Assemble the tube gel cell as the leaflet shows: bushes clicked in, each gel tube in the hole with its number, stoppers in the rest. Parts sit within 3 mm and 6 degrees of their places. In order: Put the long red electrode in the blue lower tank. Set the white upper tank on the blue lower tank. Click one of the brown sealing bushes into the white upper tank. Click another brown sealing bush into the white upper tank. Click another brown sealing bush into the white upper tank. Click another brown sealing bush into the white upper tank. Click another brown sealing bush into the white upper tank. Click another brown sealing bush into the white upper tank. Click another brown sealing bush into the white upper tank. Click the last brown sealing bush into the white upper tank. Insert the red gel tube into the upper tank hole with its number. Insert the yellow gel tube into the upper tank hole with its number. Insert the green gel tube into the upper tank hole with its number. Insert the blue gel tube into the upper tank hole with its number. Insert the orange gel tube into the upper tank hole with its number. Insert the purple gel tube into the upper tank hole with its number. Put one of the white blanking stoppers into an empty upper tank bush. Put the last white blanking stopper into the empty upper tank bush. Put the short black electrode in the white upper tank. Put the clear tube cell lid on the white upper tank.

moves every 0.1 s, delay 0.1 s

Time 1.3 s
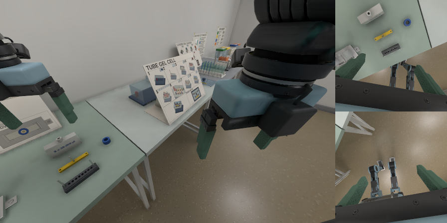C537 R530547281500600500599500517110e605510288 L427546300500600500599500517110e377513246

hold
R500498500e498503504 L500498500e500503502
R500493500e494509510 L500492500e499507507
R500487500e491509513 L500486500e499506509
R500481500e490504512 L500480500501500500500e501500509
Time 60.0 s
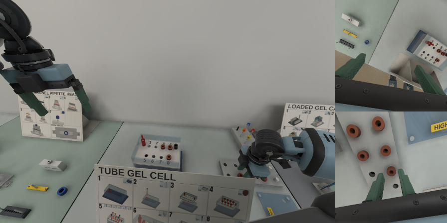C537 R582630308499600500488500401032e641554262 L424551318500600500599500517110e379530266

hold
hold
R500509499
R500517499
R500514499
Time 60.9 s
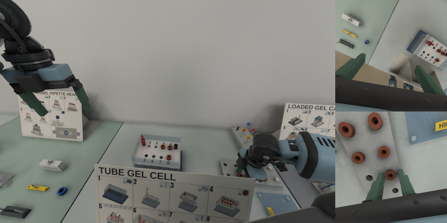C537 R582635307499600500488500401032e641555263 L424551318500600500599500517110e379530266

hold
hold
hold
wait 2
R500492500
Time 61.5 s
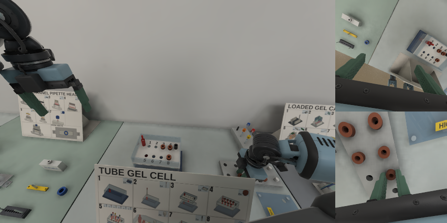C537 R582635307499600500488500401021e641555263 L424551318500600500599500517110e379530266

R500478500
R489467502
R469463504
R452464506e481497540
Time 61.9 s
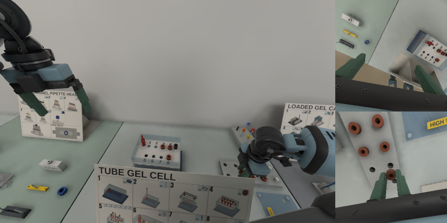C537 R578625308499600500488500401021e641553263 L424551318500600500599500517110e379530266

R445466507e474495548
R442468507e466494552
R440471507500500500500e459493552
R439474507e453492550
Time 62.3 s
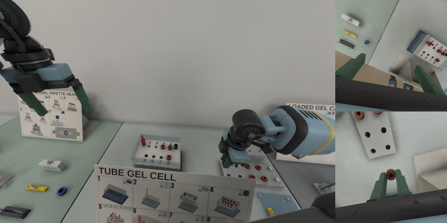C537 R555610310500600500488500401021e630551281 L424550318500600500599500517110e379529266

R438476508501500500500e449491546
R437480507e444492542
R435482508e440491536
R435486508e437492530
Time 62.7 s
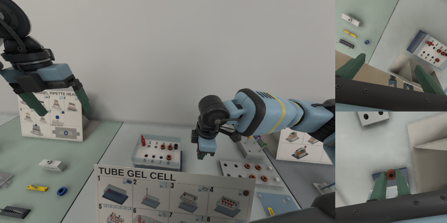C537 R528601313500600500488500401021e608548302 L424550318500600500599500517110e379529266

R434490508e436493524
R437501507
R442512507501500500500
R458524505
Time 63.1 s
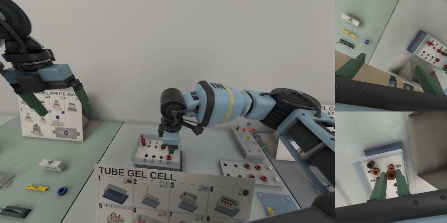C537 R500598316500600500488500401021e581545313 L424551318500600500599500517110e379530266

R479532503
R495528502
R501515501
hold
